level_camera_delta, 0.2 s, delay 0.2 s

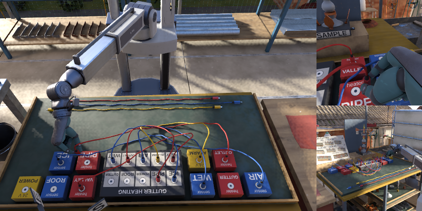R -303 742 404, 54 78 -31, -48 -2 -88, 0, tips 16 41 122, 15 64 122, 7 33 70, -8 29 64, -17 31 56. Base. Camera 849, 0 77 64, 100 0 0

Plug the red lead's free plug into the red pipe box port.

R500500500500500500500t502513494i501489497m500499499r500500499l501500500 B500500500
